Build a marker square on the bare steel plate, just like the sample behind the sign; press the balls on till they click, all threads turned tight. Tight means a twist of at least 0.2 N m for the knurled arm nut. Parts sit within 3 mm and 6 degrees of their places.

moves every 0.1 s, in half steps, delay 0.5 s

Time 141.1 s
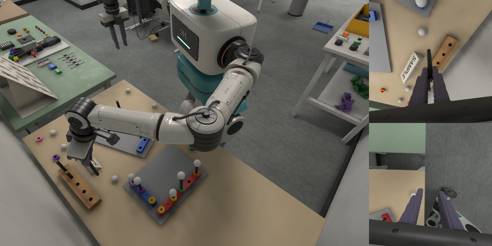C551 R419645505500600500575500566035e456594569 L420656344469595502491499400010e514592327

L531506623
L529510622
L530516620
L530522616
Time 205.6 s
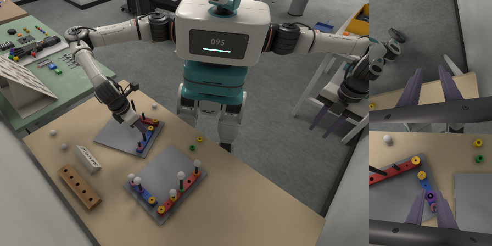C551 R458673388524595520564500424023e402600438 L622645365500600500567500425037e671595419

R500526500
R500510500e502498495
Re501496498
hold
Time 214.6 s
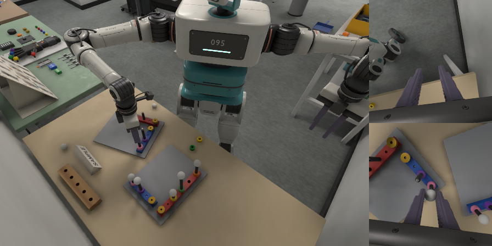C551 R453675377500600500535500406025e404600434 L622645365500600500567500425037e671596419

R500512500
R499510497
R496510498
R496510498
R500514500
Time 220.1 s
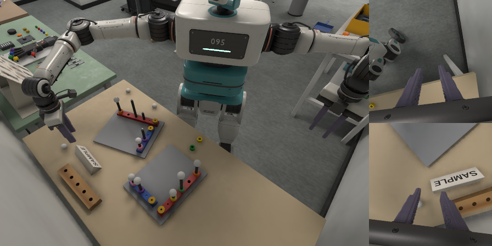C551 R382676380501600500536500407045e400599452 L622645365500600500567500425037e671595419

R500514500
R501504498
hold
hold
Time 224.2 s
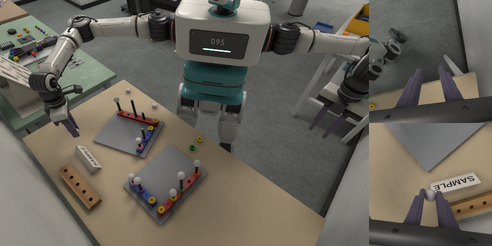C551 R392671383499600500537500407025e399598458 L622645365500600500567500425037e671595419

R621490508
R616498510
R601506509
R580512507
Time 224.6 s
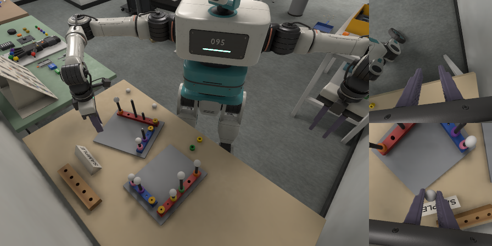C551 R418665385499600499536500407025e399597458 L622645365500600500567500425037e671595419

R551516503
R523518502
R508512501
hold
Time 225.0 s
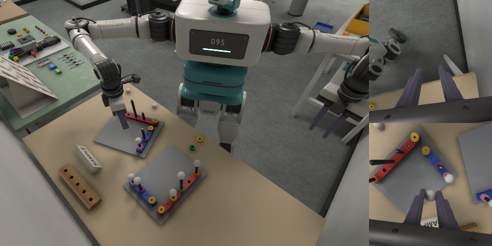C551 R445663387499600500535500406025e400596447 L622645365500600500567500425037e671595419

R501500498500502500500
hold
hold
R500506500
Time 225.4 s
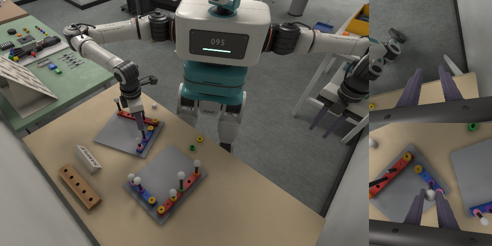C551 R457666388500600500535500406025e402598439 L622645365500600500567500425037e671595419

R500512500
R500514500e501498498
R500512500e501496498
R498510499
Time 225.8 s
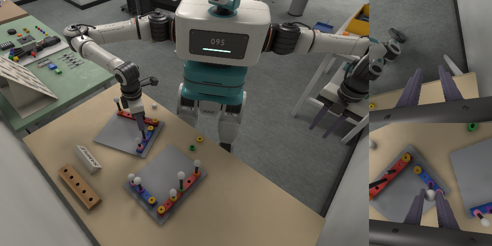C551 R457667388500600500534500406025e402598439 L622645365500600500567500425037e671595419

R498510499
R498512499
R500514500
hold
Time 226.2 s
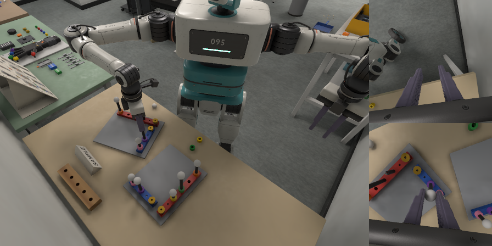C551 R457669388500600500534500406025e402598439 L622645365500600500567500425037e671595419

hold
hold
R499512502
R498520504
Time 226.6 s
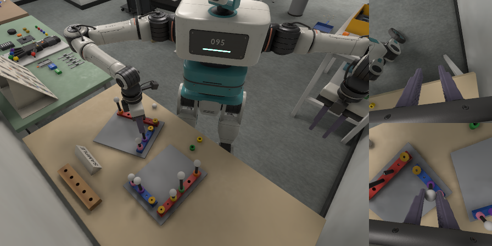C551 R457671388500600500534500406025e402598439 L622645365500600500567500425037e671595419

R498526505
R498532505
R498536505
R497540507
hold
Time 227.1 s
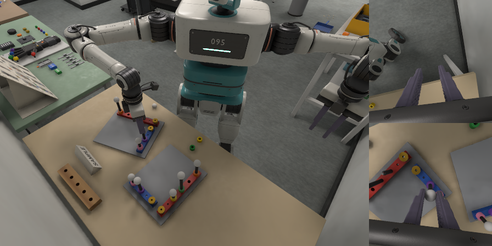C551 R457672387500600500534500406025e402599439 L622645365500600500567500425037e671595419

R496538509
R496528509
R497518507
R498510505
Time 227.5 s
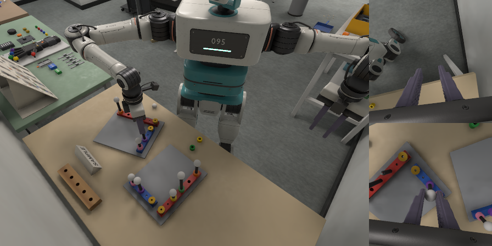C551 R457672387500600499534499406025e402599439 L622645365500600500567500425037e671595419

R499506506
R499504506
hold
hold
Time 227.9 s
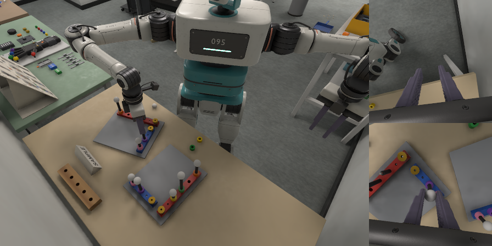C551 R457672387500600498534498406025e402599440 L622645365500600500567500425037e671595419

R498504504504500502512
hold
hold
hold
hold
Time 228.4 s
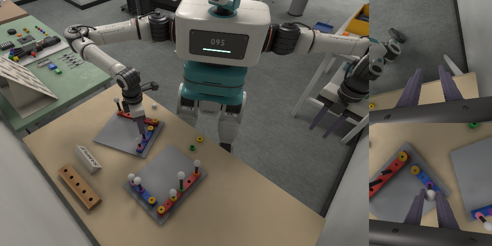C551 R457672387500600499534499406025e402599439 L622645365500600500567500425037e671596419

hold
hold
hold
R500492500
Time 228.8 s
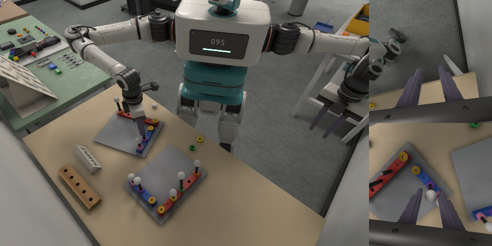C551 R457673388500600500534500406037e402599439 L622645365500600500567500425037e671595419

R500482500
R500466500
R500454500
R500452500
R500456500
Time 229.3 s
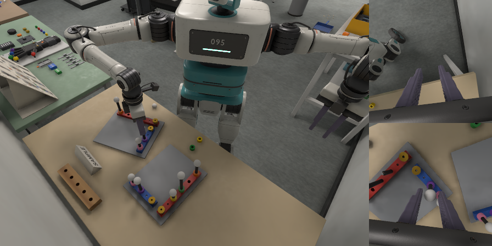C551 R457673388500600500534500406037e402599439 L622645365500600500567500425037e671595419

R500468500
R500482500
R500492500
hold
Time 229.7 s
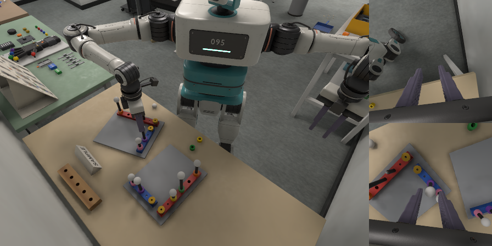C551 R457665388500600500534500406037e402597439 L622645365500600500567500425037e671595419

hold
hold
B493500502
B481500507
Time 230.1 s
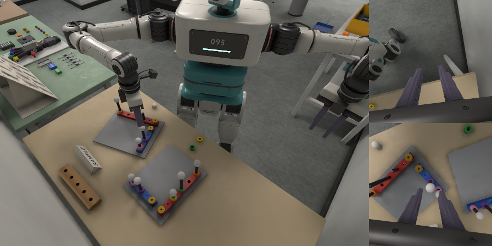C551 R457658388500600500534500406037e402595439 L622645365500600500567500425037e671595419

B468500513
B457499517
B448499520
B442499522
R502498501 B439499523
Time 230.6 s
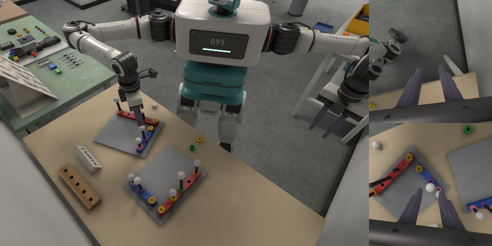C551 R457658388500600500534500406037e402595440 L622645366500600500567500426037e671595420

B439498524
L500500500 B442498523
B448499520
B457500517
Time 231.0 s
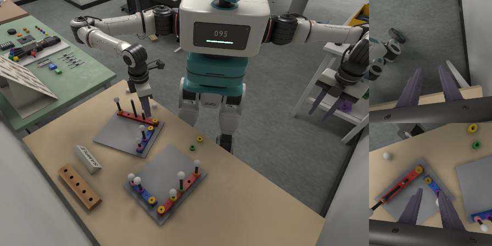C551 R464658402500600501539501408037e407595450 L630645388500600500570500429037e676595444

B468500513
R499502497 B480500508
B492500503
hold
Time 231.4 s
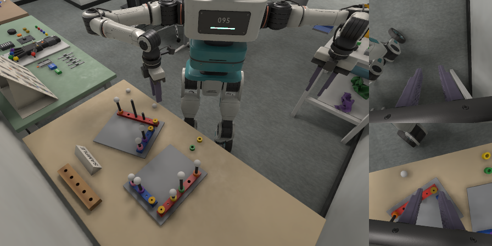C551 R473658424500600500546500411037e412595467 L639645421500600500575500434037e681595481

hold
R504492495 B499500500
R514486489500500500508
R530496472
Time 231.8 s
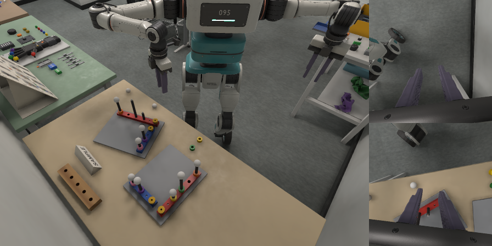C551 R477658436500600500549500413037e415595477 L643645441500600500578500437037e683595502

R545512452500498500500
R559528436
R571538429
R575546424498498499500
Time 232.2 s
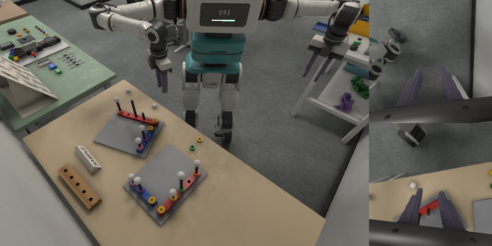C551 R477657436500600500549500413037e415595477 L643645441500600500578500437037e683595502

R575552424
R572554425498498499500
R570556426
R569560428498498499500
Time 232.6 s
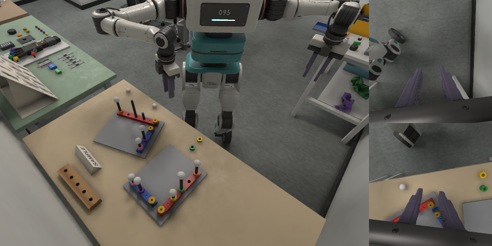C551 R485658428500600501550501413037e423596464 L643645441500600500578500438037e683595502

R565560432
R553556445496498498500
R540548459
R523536473
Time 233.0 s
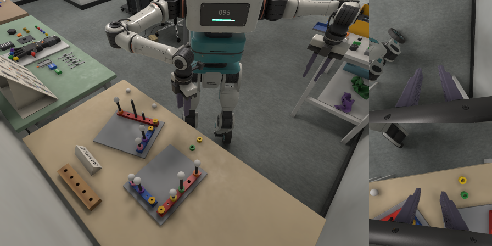C551 R503670410500600501551501414045e439601448 L643645441500600500578500438037e683595502

R511524485
R503512493
hold
hold
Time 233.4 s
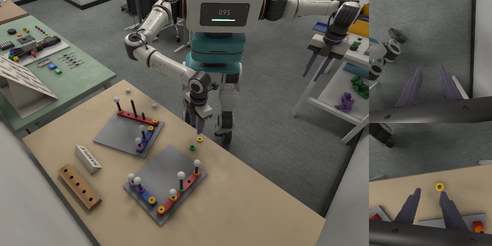C551 R517683396500600502552501415045e457607439 L643645441500600500578500437037e683595502

hold
R499514502
R499528502
R499534502
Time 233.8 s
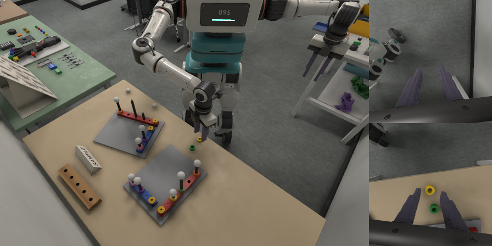C551 R521689392500600500552500415045e462610438 L643645441500600500578500437037e683595502

R500534500
R500528500
R500518500
R500508500
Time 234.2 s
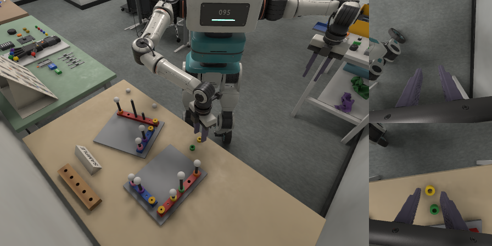C551 R520691392500600500552500415045e462611438 L643645441500600500578500438037e683595502

hold
hold
R500500500500500500475
hold
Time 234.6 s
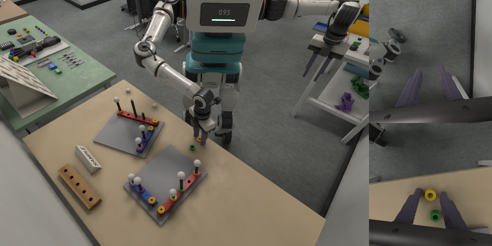C551 R520698392500600500552500415045e463614438 L643645441500600500578500438037e683595502

hold
hold
hold
hold
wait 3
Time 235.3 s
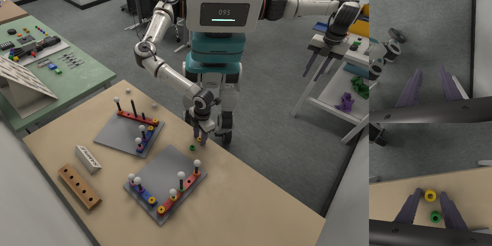C551 R520698392500600500552500415045e463615438 L643645441500600500578500438037e683595502

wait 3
R500486500
R493470501
R468458512
R441452524e433466518
R416450533
R397452540
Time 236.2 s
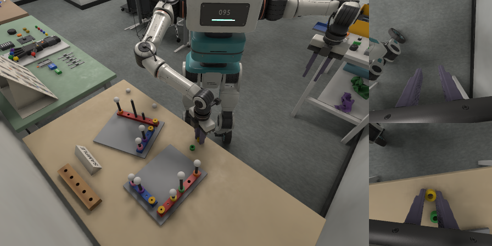C551 R520698392500600500552500415024e463615438 L643645441500600500578500437037e683595502

R391456544
R388460545
R386464546504502502500
R386468546
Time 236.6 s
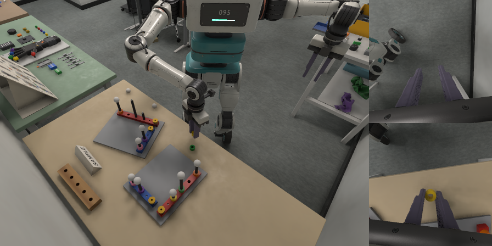C551 R511688395501600499552499415024e455610440 L643645441500600500578500437037e683596502

R386474546
R387480544
R402490538
R421500531
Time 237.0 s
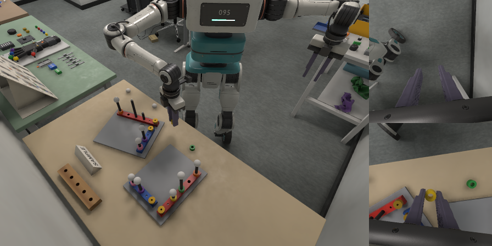C551 R487679405501600499552499415024e433604453 L643645441500600500578500437037e683596502

R449510521
R474514510500502500500
R489510504
R497504501
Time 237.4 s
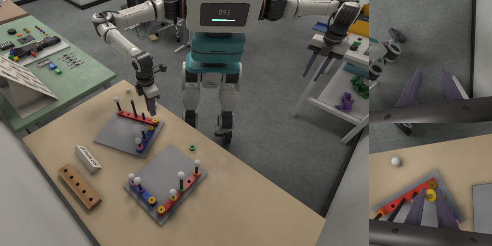C551 R462673415500600500552500414024e418600472 L643645441500600500578500438037e683596502

hold
hold
R502506501
R502510501
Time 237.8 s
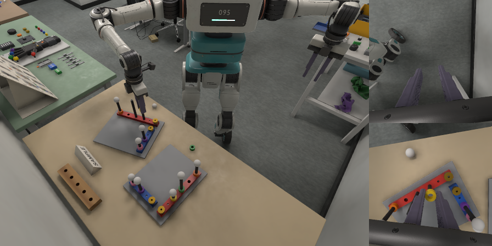C551 R452675419501600500551500414024e413600482 L643645441500600500578500438037e683596502

R502512501
R500512500
R498510499
R496508498
R498512499
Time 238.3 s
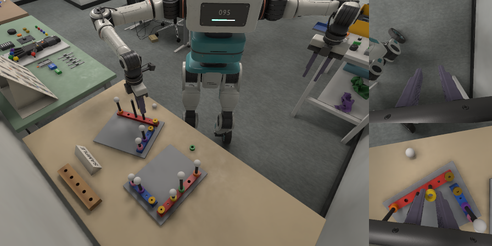C551 R453676419500600500551500414024e413600482 L643645441500600500578500438037e683596502

R502514501
R502518501
R502522501e502498495
R500536500
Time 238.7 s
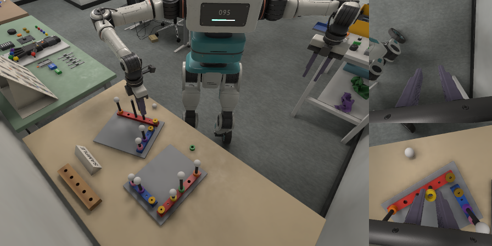C551 R452679419501600500551500414024e413601482 L643645441500600500578500437037e683596502

R501548498
R500542500
R500526500
R500512500
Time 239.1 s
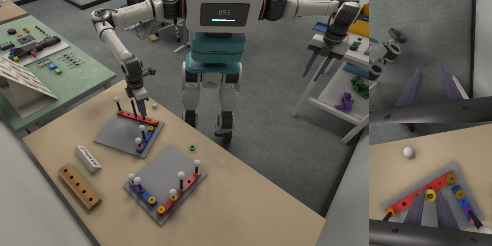C551 R452683419500600501551500414024e413602482 L643645441500600500578500437037e683596502

hold
hold
R500502500500500500511
hold
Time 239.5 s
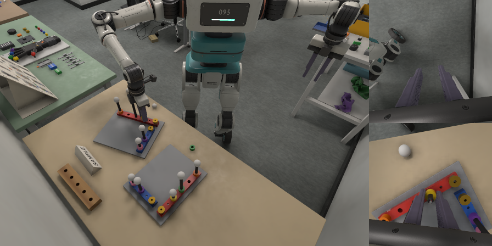C551 R452691419501600501551500414024e414603480 L643645441500600500578500437037e683595502

hold
hold
hold
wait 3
R500484500
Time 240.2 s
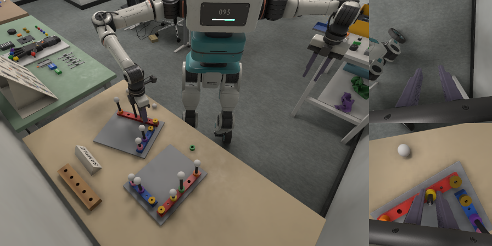C551 R452692419500600500551500414030e414604480 L643645441500600500578500438037e683595502

R500464500
R500434500
R500408500
R500394500
R501392498
R503410497
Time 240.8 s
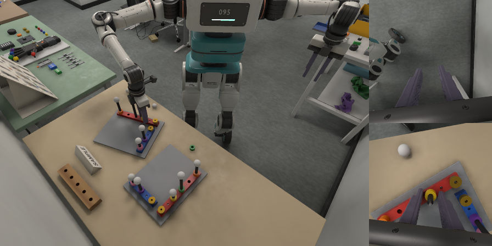C551 R452691419500600500551500414035e414604480 L643645441500600500578500438037e683595502

R511436494502500501510
R533470480e516486463 Le500502500
R558498462500502500500
R581520446500504500500
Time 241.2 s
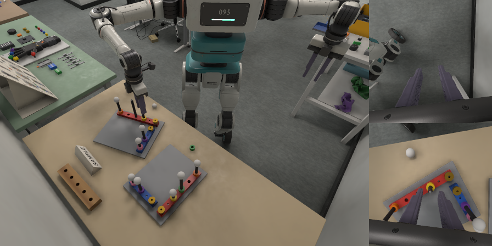C551 R453675419500600500551500414035e413599483 L643645441500600500578500438037e683595502

R595534439
R601542435500502500500
R601548435498504499500
R599552434498504499500
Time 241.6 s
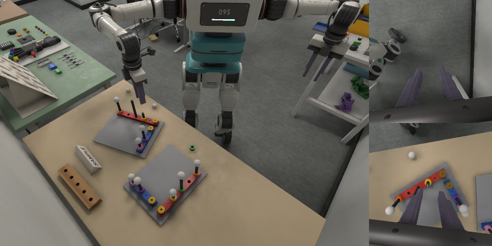C551 R456658417500600500551500414035e414595479 L643645441500600500578500437037e683595502

R596554435498504499500
R595558437e593522438
R592562440497502501500
R578558447497502501500
